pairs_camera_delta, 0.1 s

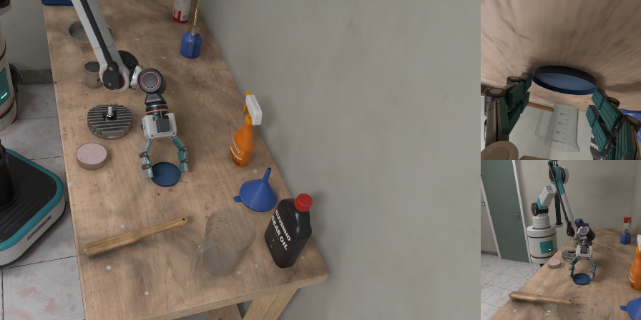R -209 29 1288, 16 99 -1, 90 -14 40, 89. Camera 1019, 22 -66 -72

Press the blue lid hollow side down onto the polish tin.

position x=+1 y=-1 z=-2 rotation rx=+0.0 ry=-0.1 rz=+0.0 grip=-7
